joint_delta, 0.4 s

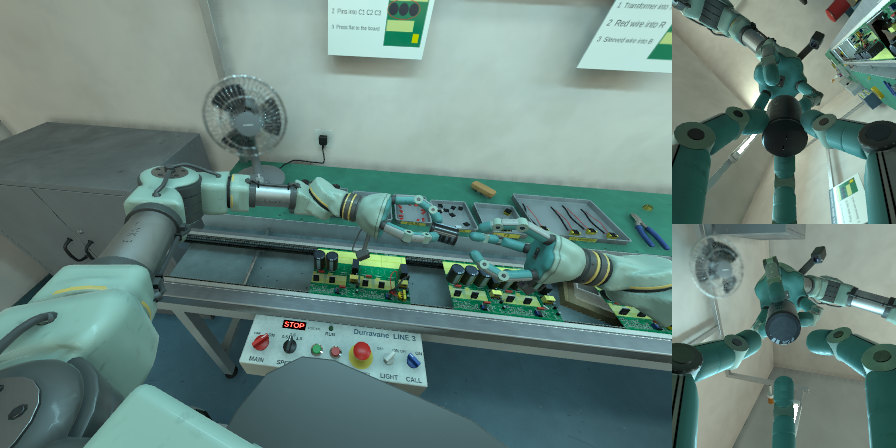R joints 71 51 -83 91 -21 60 2, 510 -62 333, -2 100 -1, -86 -1 50, 41, tips 0 -29 147, 25 14 147, -25 14 147. L joints 82 41 -99 96 -4 41 44, 510 26 325, -1 -100 -1, 26 1 -97, 29, tips 0 23 146, 19 -11 146, -20 -11 146. Torso joints 356. Base. Head 22 42. Camera 106 75 670, 68 26 -68, 38 -93 3

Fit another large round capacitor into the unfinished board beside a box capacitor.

R500496499496500501500499t500500500i501500500m500500500 L499500500495499506498485t500485493i481511490m519512489 B504499622 E500500
